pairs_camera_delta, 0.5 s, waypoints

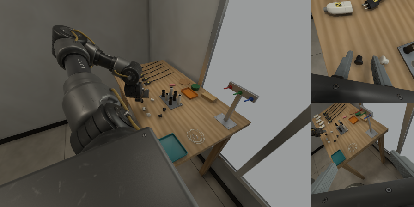R 355 101 131, -7 -9 99, 99 7 8, 110. L -85 -47 769, 5 8 100, 100 5 -6, 38. Camera 528, 0 -75 -66

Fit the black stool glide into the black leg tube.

R: position x=+0 y=+0 z=-1 | L: position x=-2 y=+26 z=+27 rotation rx=+0.0 ry=-0.1 rz=+0.3
